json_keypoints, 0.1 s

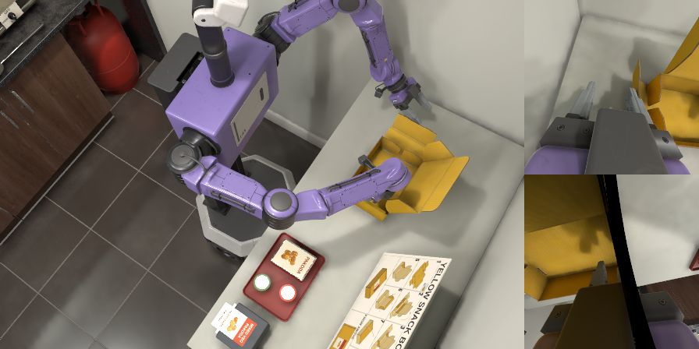R 530 11 85, -22 0 -98, -15 -99 4, 23. L 563 344 106, 79 -11 -60, -13 -99 2, 58. Base. Camera 607 -582 1531, -26 31 -91, 86 50 -8
{"right": {"points": [556.1, 11.7, 202.0, 532.7, 32.2, 84.1, 526.6, -9.9, 85.7]}, "left": {"points": [467.7, 357.8, 178.2, 557.8, 305.5, 107.0, 567.6, 382.6, 105.2]}, "base": [0.0, 0.0, 0.000]}

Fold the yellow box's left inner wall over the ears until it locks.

{"right": {"points": [558.9, 9.6, 186.0, 533.3, 31.7, 68.9, 527.2, -10.0, 70.0]}, "left": {"points": [469.3, 340.8, 170.3, 557.4, 277.1, 106.4, 567.0, 352.9, 91.4]}}
